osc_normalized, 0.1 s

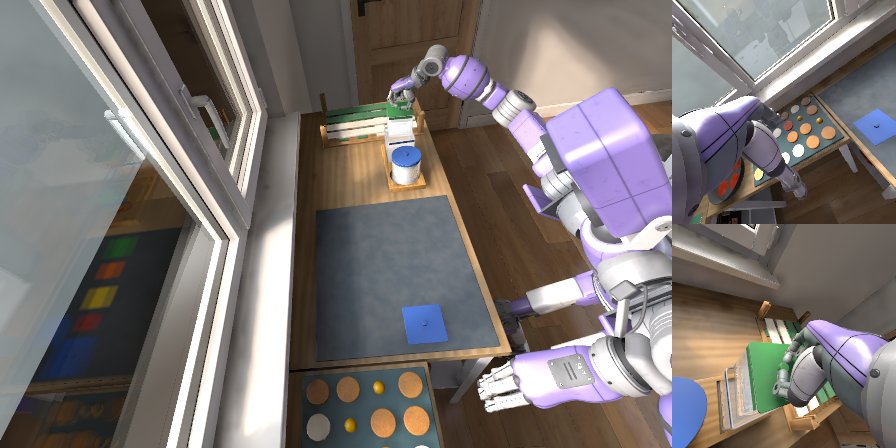R 430 -696 219, 3 -2 -100, 75 -66 4, 4, tips 19 33 106, 19 59 108, 7 45 63, -10 44 56. L 407 271 338, 0 0 -100, -100 0 0, 96, tips 15 12 123, 21 -106 124, 4 -106 125, -13 -107 122. Base. Camera 626 380 915, 8 -63 -77, -99 5 -13

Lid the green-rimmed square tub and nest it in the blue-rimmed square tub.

[0.000, 0.003, -0.014, 0.000, 0.000, 0.014, 1.00, 0.000, 0.000, 0.000, 0.000, 0.000, 0.000, 0.000, 0.000, 0.000, 0.000, 0.000, 0.000, 0.000, 0.000, 0.000, 0.000, 0.000, 0.000, -1.00, 0.000, 0.000, 0.000, 0.000, 0.000, 0.000, 0.000, 0.000, 0.000, 0.000, 0.000, 0.000, 0.000, 0.000, 0.000]
